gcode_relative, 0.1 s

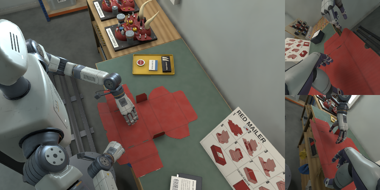R 260 -118 90, 5 5 -100, 69 72 7, 36, tips 15 12 124, 15 82 125, 6 44 74, -10 40 66, -21 39 59. L 388 65 60, 12 -6 -99, -11 99 -8, 88, tips 14 5 124, 21 -98 126, 4 -98 125, -12 -99 121, -28 -99 105. Camera 254 -497 1181, 20 50 -84, 93 -37 0

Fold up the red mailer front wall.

T1 G91 G1 X-0.9 Y0.2 Z-0.7 A0.0 B0.0 C0.0 S35.8
T2 G91 G1 X3.2 Y-2.9 Z-4.9 A1.6 B0.0 C0.2 S87.7
